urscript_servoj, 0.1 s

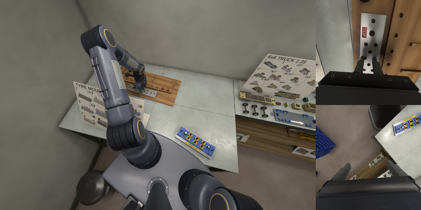R joints -16 -3 -39 97 -21 77 -4, 331 -430 1158, 1 0 -100, 29 96 0, 110. L joints 43 46 7 96 -41 33 -79, 406 448 810, 0 0 -100, 96 26 0, 24. Torso joints 582. Base. Head 35 61. Camera 26 37 1577, 39 27 -88, 57 -82 0
servoj([-0.2743, -0.0515, -0.6892, 1.6933, -0.3592, 1.3475, -0.0640]) # right
rq_move(0) # right
servoj([0.7490, 0.8001, 0.1304, 1.6738, -0.7237, 0.5689, -1.3743]) # left
rq_move(200) # left
set_torso([0.582])
set_base([0.000, 0.000, 0.0000])
set_head([0.6032, 1.0729])

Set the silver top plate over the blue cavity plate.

servoj([-0.2746, -0.0521, -0.6888, 1.6931, -0.3597, 1.3484, -0.0633]) # right
servoj([0.7519, 0.8047, 0.1301, 1.6722, -0.7241, 0.5668, -1.3766]) # left
set_base([0.000, 0.000, -0.0001])
set_head([0.6006, 1.0711])
